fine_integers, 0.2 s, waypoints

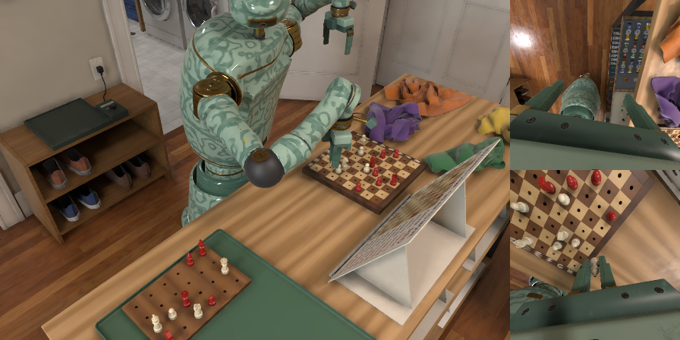R 475 -157 875, 0 -2 -100, 55 -84 1, 16. L 263 428 946, 0 0 -100, 89 -46 0, 110. Base. Camera 742 -1084 1630, -38 67 -64, 88 47 -3
47461,-15666,87546,29949,8975,-128,1632,26291,42814,94649,26860,16234,58,11000,0,0,0

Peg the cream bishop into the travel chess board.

48798,-10439,87246,30054,9018,-59,24,26266,42807,94655,26845,16227,51,11000,-2,-1,0
